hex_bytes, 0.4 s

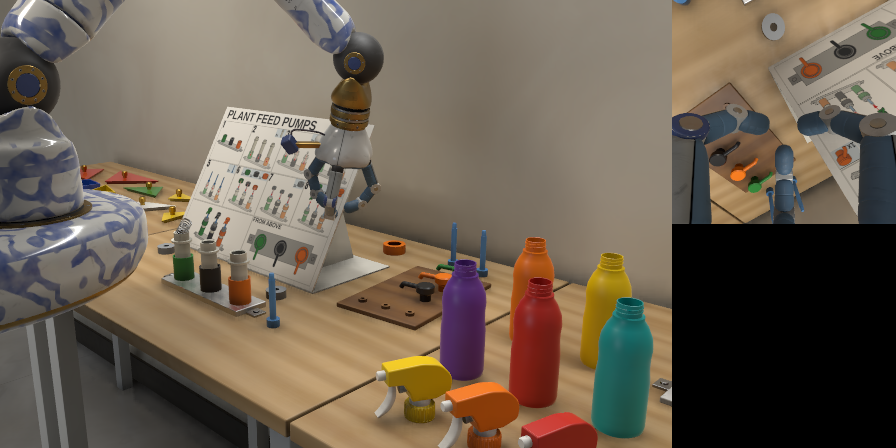R -5 296 1140, -15 97 18, 21 -15 97, 29, tips 0 -23 133, 19 11 132, -20 12 133. Base. Camera 435, 0 27 96, 100 1 0

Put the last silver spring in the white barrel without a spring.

C9A7A09298069B585ACB4800800800800800800800800800800800800
